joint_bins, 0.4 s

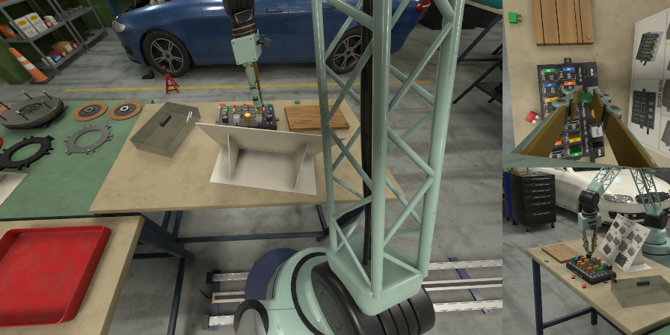R joints -16 34 93 -10 67 -57, 741 146 140, -18 -21 -96, -97 23 13, 28. Torso joints 24. Camera 53 207 583, 58 -3 -82, -4 -100 0

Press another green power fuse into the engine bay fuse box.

129 124 141 146 86 84 33 128
